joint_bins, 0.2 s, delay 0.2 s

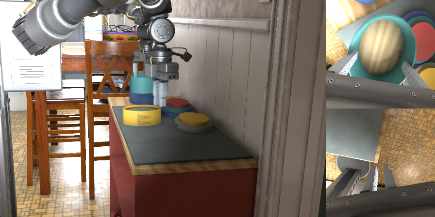R joints 126 48 -121 131 -73 16 -34, 410 -321 206, 0 0 -100, 40 -92 0, 15. L joints 116 44 -122 104 -73 15 18, 516 351 174, 0 0 -100, 77 -64 0, 106. Torso joints 676. Base. Camera 134 -1386 451, 25 94 -23, 97 -25 2

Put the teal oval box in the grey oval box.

128 128 128 128 128 128 128 36 127 136 123 101 123 133 118 254 128 128 128 128
